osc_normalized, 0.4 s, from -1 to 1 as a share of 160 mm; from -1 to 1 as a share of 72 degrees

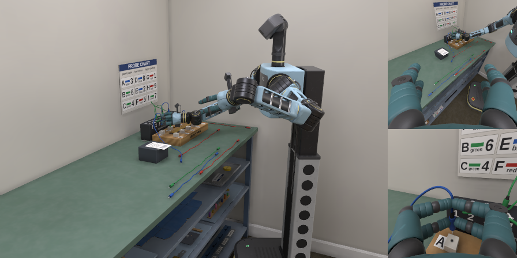R 666 -312 137, 100 -9 -5, -9 -100 0, 0, tips 19 -5 108, 19 6 108, -19 10 108, -19 -10 108. L 361 461 392, 31 -86 -40, -94 -34 0, 112, tips 19 66 131, 19 -66 131, -19 -66 131, -19 66 131. Base. Camera 443 1759 685, 1 -96 -28, -100 -1 0

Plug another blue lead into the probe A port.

[0.007, -0.002, -0.031, 0.000, 0.000, 0.000, 1.00, 0.000, 0.000, 0.000, 0.000, 0.000, 0.000, 0.000, 0.000, 0.000, 0.000, 0.000, 0.000, 0.000, 0.000, 0.000, 0.000, 0.000, 0.000, -1.00, 0.000, 0.000, 0.000, 0.000, 0.000, 0.000, 0.000, 0.000, 0.000, 0.000, 0.000, 0.000, 0.000, 0.000, 0.000]
